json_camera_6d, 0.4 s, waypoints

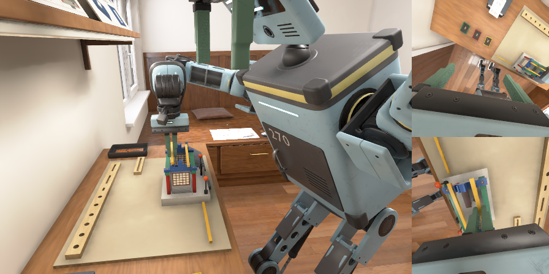R -107 49 841, 2 94 34, -99 6 -12, 7. L 18 -109 360, 1 94 34, -37 -31 88, 110. Base. Camera 478, -2 -94 -34
{"right": {"position": [-0.107, 0.049, 0.841], "rotation": [0.130, 0.331, -0.935, -0.991, 0.059, -0.117], "gripper": 0.007}, "left": {"position": [0.018, -0.109, 0.360], "rotation": [-0.931, 0.136, -0.340, -0.365, -0.308, 0.878], "gripper": 0.110}, "base": [0.000, 0.000, 0.000]}

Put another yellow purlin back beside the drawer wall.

{"right": {"position": [-0.106, 0.061, 0.845], "rotation": [0.119, 0.332, -0.936, -0.993, 0.055, -0.107], "gripper": 0.000}, "left": {"position": [0.017, -0.109, 0.360], "rotation": [-0.930, 0.138, -0.340, -0.366, -0.307, 0.878], "gripper": 0.110}, "base": [0.000, 0.000, 0.000]}
